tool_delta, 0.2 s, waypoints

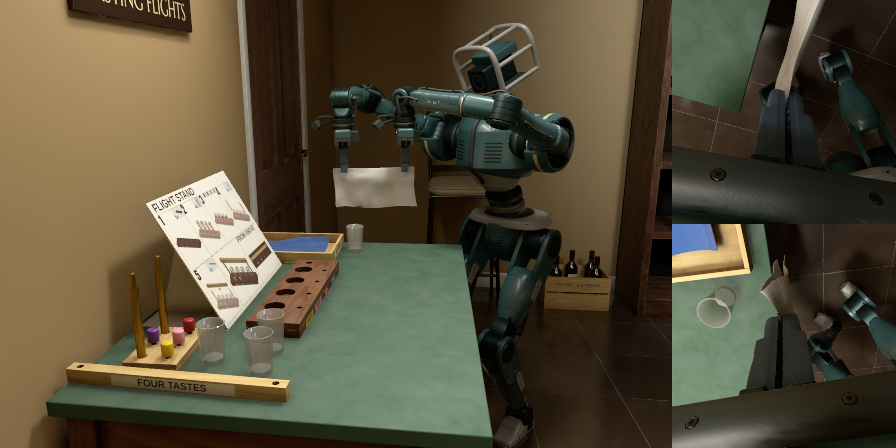R 18 259 1719, 1 100 0, 6 0 100, 2. L 202 258 1702, 1 100 1, 6 -1 100, 2. Base. Camera 488, -1 25 97, 100 3 0

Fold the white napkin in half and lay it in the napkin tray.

R500500500500500500499 L500500500500500500499 B506492502
